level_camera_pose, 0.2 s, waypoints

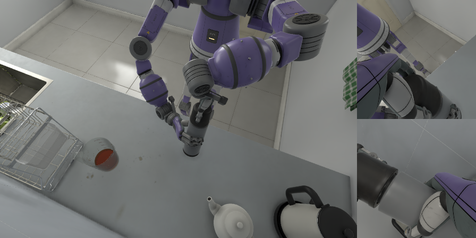R 111 670 302, 96 -9 -25, -27 -27 -92, 50, tips 13 13 126, 20 80 124, 3 75 126, -13 79 122. L 102 563 336, -12 96 -27, -51 -29 -81, 65, tips 17 -7 124, 21 -86 125, 4 -87 125, -12 -81 121. Camera 835, 2 88 48, 100 -2 0
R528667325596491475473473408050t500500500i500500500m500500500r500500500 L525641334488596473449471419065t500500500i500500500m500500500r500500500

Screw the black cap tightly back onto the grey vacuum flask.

R528668326599494484483473405035t504547490i500467493m501482494r501487498 L525641334489596474414478453050t503437476i499537491m501520497r501508499
